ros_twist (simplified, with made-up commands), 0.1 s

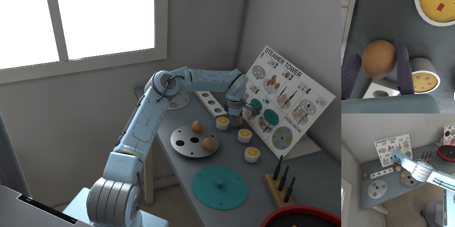R 704 -174 29, -1 -15 -99, -100 9 0, 54. Base. Camera -368 -338 862, 73 31 -60, 41 -91 2

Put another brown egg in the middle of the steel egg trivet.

twist: {linear: {x: 0.000, y: 0.000, z: 0.000}, angular: {x: 0.00, y: 0.00, z: 0.00}}
gripper: {position: 0.037}
cmd_vel: {linear: {x: 0.000, y: 0.000}, angular: {z: 0.00}}
